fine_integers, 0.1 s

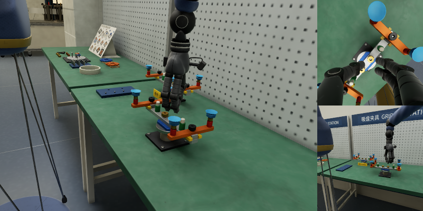R 568 -436 155, 0 0 -100, -79 -62 0, 27, tips 0 -25 177, 15 24 178, -15 24 178. Base. Camera 152 -1046 446, 46 80 -38, 88 -48 6
56777,-43630,15502,28220,-13778,49,2663,0,-2539,17675,1517,2376,17790,-1517,2373,17789,0,0,0

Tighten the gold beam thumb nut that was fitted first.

56758,-43670,15310,28231,-13807,71,2671,0,-2498,17673,1517,2386,17784,-1517,2385,17783,0,0,0
